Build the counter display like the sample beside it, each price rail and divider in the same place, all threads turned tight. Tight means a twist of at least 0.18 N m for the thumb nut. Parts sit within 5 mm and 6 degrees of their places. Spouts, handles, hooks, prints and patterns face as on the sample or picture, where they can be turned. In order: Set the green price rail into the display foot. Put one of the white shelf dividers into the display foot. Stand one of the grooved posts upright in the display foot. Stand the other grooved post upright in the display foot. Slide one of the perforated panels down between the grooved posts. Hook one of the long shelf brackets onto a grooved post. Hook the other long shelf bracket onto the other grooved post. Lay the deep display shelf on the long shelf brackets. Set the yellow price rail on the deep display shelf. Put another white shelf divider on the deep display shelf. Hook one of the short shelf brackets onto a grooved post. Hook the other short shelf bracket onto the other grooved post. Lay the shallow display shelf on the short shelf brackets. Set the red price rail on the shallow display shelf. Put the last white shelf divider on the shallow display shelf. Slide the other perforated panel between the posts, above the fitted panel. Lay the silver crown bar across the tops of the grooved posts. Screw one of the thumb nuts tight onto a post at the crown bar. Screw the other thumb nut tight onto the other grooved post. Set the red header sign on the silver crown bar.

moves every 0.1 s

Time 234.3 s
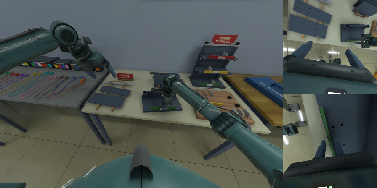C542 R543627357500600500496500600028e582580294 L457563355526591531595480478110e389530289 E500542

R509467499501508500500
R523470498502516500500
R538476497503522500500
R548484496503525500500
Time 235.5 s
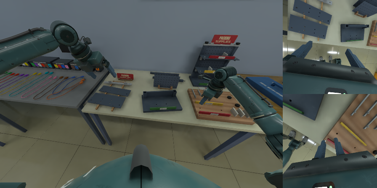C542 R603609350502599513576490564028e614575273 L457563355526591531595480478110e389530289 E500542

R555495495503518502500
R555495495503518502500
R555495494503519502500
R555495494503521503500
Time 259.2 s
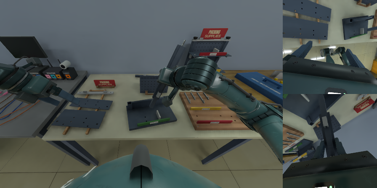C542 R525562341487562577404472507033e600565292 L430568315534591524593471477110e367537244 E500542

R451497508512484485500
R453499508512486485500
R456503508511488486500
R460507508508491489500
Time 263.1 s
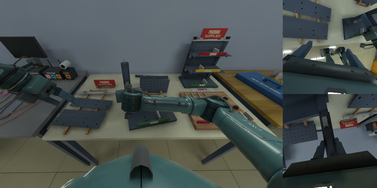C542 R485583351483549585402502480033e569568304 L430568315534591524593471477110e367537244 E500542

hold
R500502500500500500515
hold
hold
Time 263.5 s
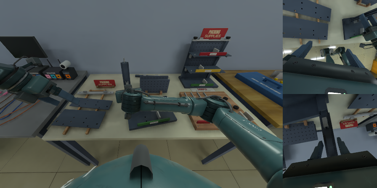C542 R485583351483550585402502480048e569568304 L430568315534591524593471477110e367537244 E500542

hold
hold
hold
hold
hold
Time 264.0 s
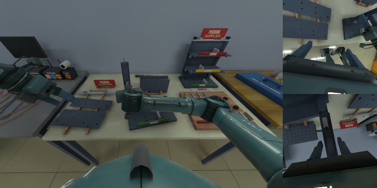C542 R485583351483549585402502480048e569568304 L430568315534591524593471477110e367537244 E500542

hold
hold
hold
hold
hold
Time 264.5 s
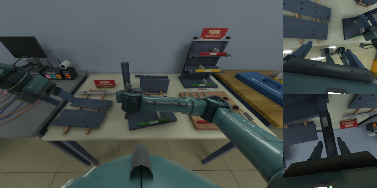C542 R485583351483549585402502480048e569568304 L430568315534591524593471477110e367537244 E500542

R502495492
R504490484500500500506
R506486477500501501500e500501499
R509484474499502502500e500502499
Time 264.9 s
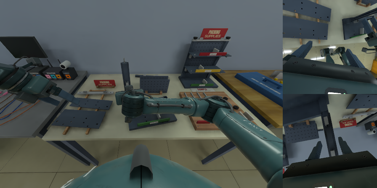C542 R487579343484549585402500481054e569568304 L430568315534591524593471477110e367537244 E500542

R518484475496504506500
R529485480493507510500
R541488489491511513500
R549490497490513514500
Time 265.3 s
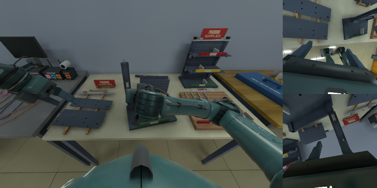C542 R501573336485556582402483494054e576570302 L430568315534591524593471477110e367537244 E500542

R553493502490514514500
R554494505490514513500
R553494506491513512500
R553494507493512510500e538503477
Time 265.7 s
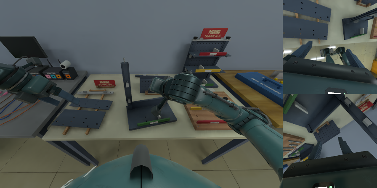C542 R524570337489564576408464516054e593572293 L430568315534591524593471477110e367537244 E500542

R553494506494512509500
R552494506494511508500
R552493506494511507500
R553493506495511507500
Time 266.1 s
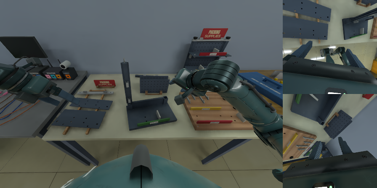C542 R547567339493569572417456534054e609571282 L430568315534591524593471477110e367537244 E500542

R553493505496511507500
R552492505496511507500e527492470
R552492505497512507500e524492470
R552492505498513508500e522490470
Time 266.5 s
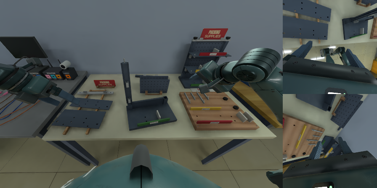C542 R571564341497572569430449550054e621567268 L430568315534591524593471477110e367537244 E500542

R553492505499514509500
R553491505499515510500
R552491505499515510500
R551492505499516510500
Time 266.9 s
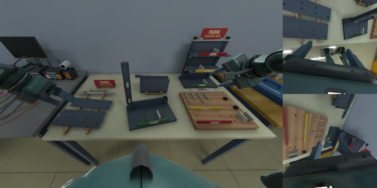C542 R594560343501573569452440564054e629562255 L430568315534591524593471477110e367537244 E500542

R547493504499516510500e507493484
R542493503499514509500e504497489
R531495502499510507500e503498492
R520497502499507505500
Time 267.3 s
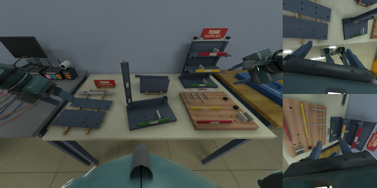C542 R610557343504574567472436572054e631559249 L430568315534591524593471477110e367537244 E500542

R510499501
hold
hold
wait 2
B500500501
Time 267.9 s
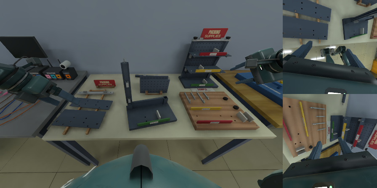C542 R612557343504574567474436573054e632559249 L430568315534591524593471477110e367537244 E500542

B500498505
B501496513
B502493523
B502489533
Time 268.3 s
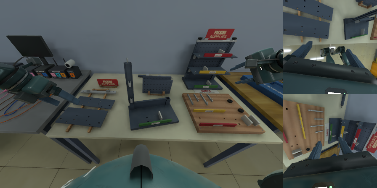C542 R612557343504574567474436573054e631559247 L430568315534591524593471477110e367537245 E500542

B502486541
B502484549
B503482557
B504480563
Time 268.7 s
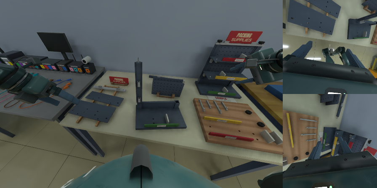C542 R612557344504574567474436573054e631559246 L430568315534591524593471477110e366537247 E500542

B505478569
B505477573
B505476577
B505475579
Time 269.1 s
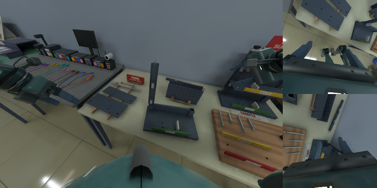C542 R612557344504574567474436573054e631559245 L430568315534591524593471477110e366537248 E500542

B505475581
B505475580
B505475579
B505475577
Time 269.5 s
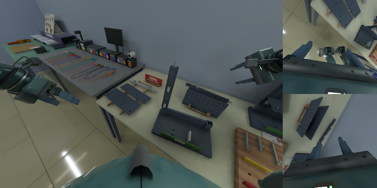C542 R612557344504574567474436573054e631559245 L430568315534591524593471477110e366537248 E500542

B505477574
B504478569
B504480564
B503482557
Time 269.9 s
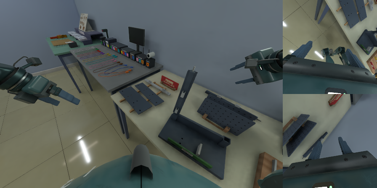C542 R612557344504574567474436573054e631559246 L430568315534591524593471477110e366537247 E500542

B503484550
B502487541
B502490533
B501492524
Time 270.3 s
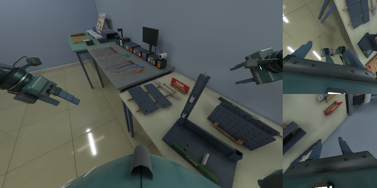C542 R612557344504574567474436573054e631559248 L430568315534591524593471477110e367537245 E500542

B501495515
hold
hold
hold
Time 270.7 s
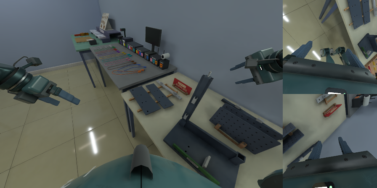C542 R612557343504574567474436573054e632559249 L430568315534591524593471477110e367537244 E500542

hold
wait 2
R500503500 L500503500
R500509500e500509500 L500509500e500509500
R500517500e500518500 L500517500e500518500
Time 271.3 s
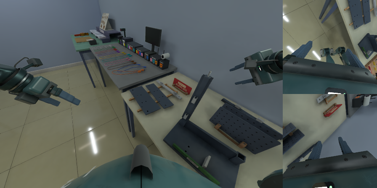C542 R612558344504574567474436573054e632559249 L430569315534591524593471477110e367537244 E500542

R500524500e500522499 L500524500e500522499
R500525500e500522498 L500526500e500521499
R500523500e500521499 L500523500e500521499
R500520500e500521500 L500520500e500521500
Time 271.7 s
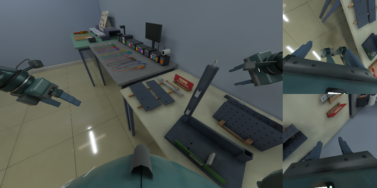C542 R612559344504574567474436573054e632559248 L430570315534591524593471477110e367537243 E500542

R500520500e500520500 L500519500e500521500
R500516500e500519502 L500516500e500520501
R500509500e500513504 L500509500e500515502
hold
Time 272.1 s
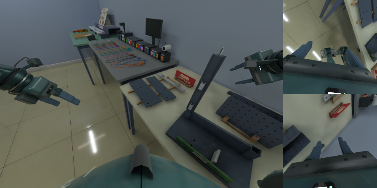C542 R612557344504574567474436573054e632559249 L430568315534591524593471477110e367537244 E500542

hold
hold
hold
R506503499499503504500
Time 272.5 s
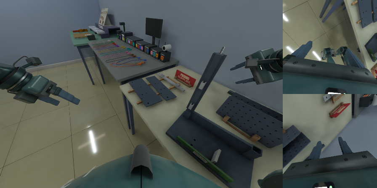C542 R612557344504574567474436573054e632559249 L430568315534591524593471477110e367537244 E500542

R514506498499507508500
R523509498498511513500
R529512497496514516500
R535515497495516519500
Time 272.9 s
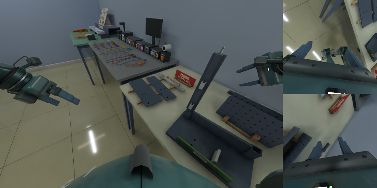C542 R621561342501577564498436577054e632561246 L430568315534591524593471477110e367537244 E500542

R539516496495518520500
R541517495494519520500
R543517495493519519500
R543517496493520519500
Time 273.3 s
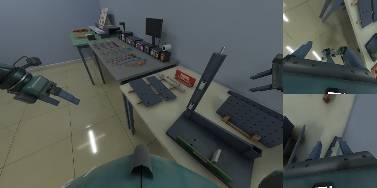C542 R639568340493581558537448577054e631563245 L430568315534591524593471477110e367537244 E500542

R543517495493520519500
R540516495492520518500
R538515496492520517500
R534516496491521517500
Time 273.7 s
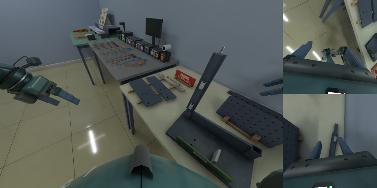C542 R656575337486584552571472565054e631561249 L430568315534591524593471477110e367537244 E500542

R531518496491521516500
R525523497492518514500
R518527498493515511500
R511525499495510507500
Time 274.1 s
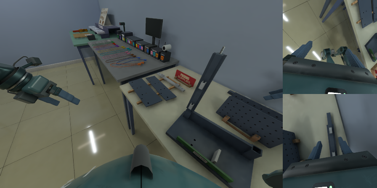C542 R667585335480586546589496545054e630559256 L430568315534591524593471477110e367537244 E500542

R505519500497505503500
R502510500
hold
hold
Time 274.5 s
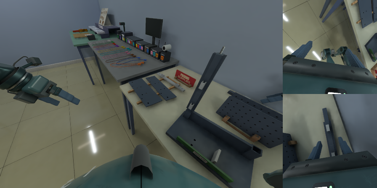C542 R668591335480587545591500541054e629560257 L430568315534591524593471477110e367537244 E500542

hold
hold
R499506500
R499513499
R500520500
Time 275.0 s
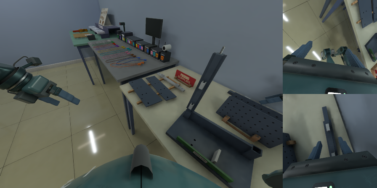C542 R668593335480587545591500541054e629561256 L430568315534591524593471477110e367537244 E500542

R500523500501500500500
R499523500
R500519500
R500514500
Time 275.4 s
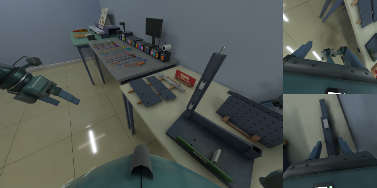C542 R668603335480587546591499541054e628565255 L430568315534591524593471477110e367537244 E500542

R500511500
hold
hold
hold
